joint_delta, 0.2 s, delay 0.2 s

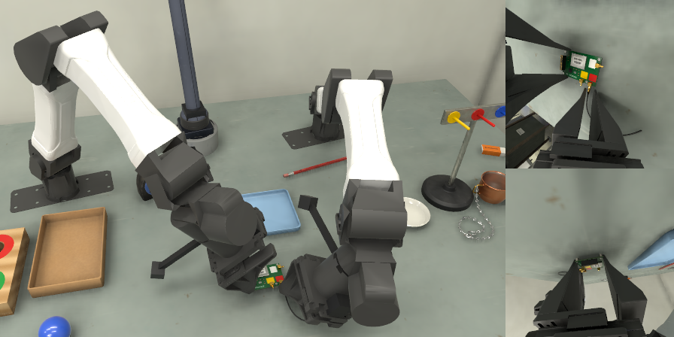R joints 32 25 103 27 62 -45, 403 -25 13, 7 60 -79, -99 12 0, 44. L joints 23 61 44 75 59 13, 446 34 16, -20 -48 -86, 11 86 -50, 13. Camera 854 -180 648, -72 27 -64, 35 94 1

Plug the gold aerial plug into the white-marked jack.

R500500499500500503490 L501500499498499505487
